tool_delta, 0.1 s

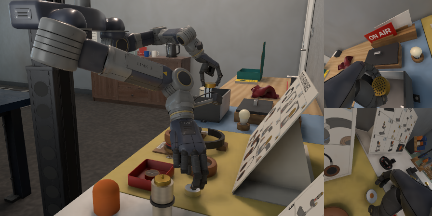R 77 329 597, 0 100 0, 20 0 -98, 54, tips 14 12 124, 24 81 125, 6 82 125, -10 40 66, -21 39 59. L 219 208 1230, 0 100 0, -98 0 -20, 44, tips 16 -17 124, 24 -76 125, 7 -77 125, -10 -43 56, -22 -42 51. Base. Camera 373, 0 26 97, 100 -1 0

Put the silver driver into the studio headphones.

R500500509500500500501t500500500i500500500m500500500r500500500l501500499 L500500500500500500485t504458485i498521495m499522493r500501501l500500500
